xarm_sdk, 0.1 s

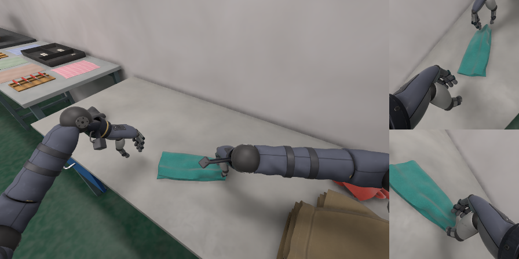R 507 -100 859, 2 0 -100, 99 12 2, 38, tips 15 20 124, 21 73 126, 4 73 125, -12 74 122, -28 76 109. L 546 228 909, 0 0 -100, -64 77 0, 32, tips 15 -23 124, 21 -70 125, 4 -71 125, -12 -71 122, -28 -73 109. Base. Head 0 42. Camera 134 0 1389, 74 0 -67, 0 -100 0
right.set_servo_cartesian([506.7, -100.4, 859.5, 178.6, -0.1, 96.9])
right.set_gripper_position(334)
right.move_thumb(15.1, 20.5, 124.1)
right.move_index(20.8, 73.2, 125.7)
right.move_middle(3.9, 73.2, 125.1)
right.move_ring(-12.2, 73.8, 121.9)
right.move_little(-27.7, 75.8, 108.9)
left.set_servo_cartesian([546.3, 228.0, 908.9, -179.8, 0.1, -139.9])
left.set_gripper_position(287)
left.move_thumb(14.8, -23.2, 124.5)
left.move_index(20.8, -70.3, 125.4)
left.move_middle(4.0, -70.8, 125.5)
left.move_ring(-12.4, -70.7, 121.5)
left.move_little(-27.7, -72.6, 109.0)
base.move(0.0, 0.0, 0.0)
head.move(0.0, 41.9)

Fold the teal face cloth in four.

right.set_servo_cartesian([505.5, -98.7, 838.4, 178.7, -0.1, 94.9])
right.set_gripper_position(336)
right.move_thumb(15.3, 20.3, 124.1)
right.move_index(20.8, 73.3, 125.6)
right.move_middle(3.9, 73.3, 125.1)
right.move_ring(-12.2, 73.8, 121.8)
right.move_little(-27.7, 75.9, 108.9)
left.set_servo_cartesian([546.4, 228.0, 908.4, -179.8, 0.0, -139.9])
left.set_gripper_position(286)
left.move_thumb(14.8, -23.3, 124.5)
left.move_index(20.9, -71.2, 125.1)
left.move_middle(4.1, -71.3, 125.6)
left.move_ring(-12.0, -70.6, 121.3)
left.move_little(-28.0, -73.0, 109.5)
